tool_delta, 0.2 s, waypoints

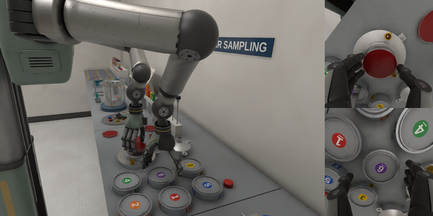R 8 465 680, 1 100 0, -88 1 47, 123, tips 0 -71 145, 23 69 147, 0 69 147, -23 69 147. L -109 450 832, -1 100 -1, 43 2 90, 82, tips 0 52 145, 23 -41 147, 0 -47 146, -23 -42 147. Base. Camera 527, 1 32 95, 100 -2 0

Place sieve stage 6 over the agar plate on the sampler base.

R499500500500500500499t500500500i500500499m500500499r500500499 L497499501500499500485t500488500i500506500m500508500r500504500 B500500500
